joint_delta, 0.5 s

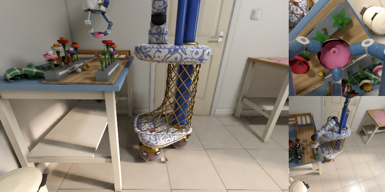R joints -87 46 -56 85 39 71 6, 380 408 1020, 0 -1 -100, 95 32 0, 47, tips 0 -35 136, 25 15 133, -26 15 133. Torso joints 574. Base. Camera 167 1120 1015, -1 -92 -39, -100 1 1

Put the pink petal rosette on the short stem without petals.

R507545536505536448492485t500504499i493496496m505497498 B500500500
